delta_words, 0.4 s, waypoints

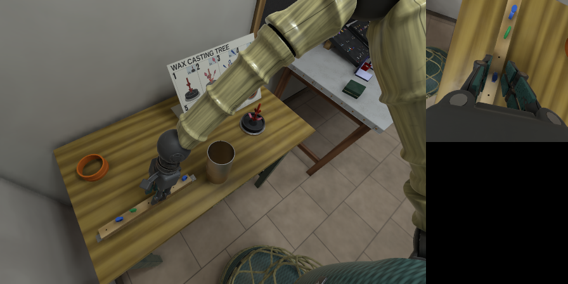R -152 633 190, -34 91 -25, -59 0 80, 30. Base. Camera 707, 5 85 53, 100 -6 0

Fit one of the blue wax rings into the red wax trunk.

R right 0 tipaway 1 cw 1 close 24 B500500500
